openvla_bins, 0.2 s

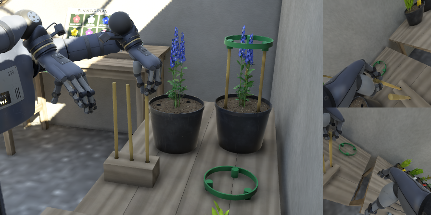R -228 -12 926, 0 93 37, 92 15 -36, 96, tips 15 -12 123, 21 106 124, 4 106 125, -13 107 122, -28 104 102. L -47 -54 1118, 0 93 37, -85 -19 49, 6, tips 15 -33 124, 24 -53 126, 7 -56 126, -10 -40 66, -21 -39 60. Base. Camera 686, 0 -93 -37

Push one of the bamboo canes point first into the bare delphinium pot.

128 128 128 128 128 128 255 128 128 128 128 128 128 128 128 128 128 128 128 128 128 128 127 108 118 128 130 129 0 129 124 127 127 129 127 127 130 127 128 128 126 128 128 126 128 128 128
